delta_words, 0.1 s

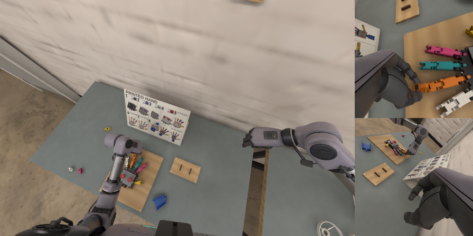R 328 545 96, 0 100 0, -98 0 20, 13, tips 15 27 124, 22 66 125, 5 44 74, -11 40 66, -27 38 59. L -274 803 95, -32 94 -10, -95 -32 -2, 4, tips 15 -33 124, 22 -60 125, 5 -45 62, -12 -42 56, -28 -40 51. Base. Camera 843, 0 92 39, 100 0 0

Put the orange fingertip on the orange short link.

R right 0 open 1t500500500i500500500m500500499r500500500l500500500 L right 1 down 2 tipnear 1 tipright 4 close 4t503486496i499515494m500501501r500500500l500501501
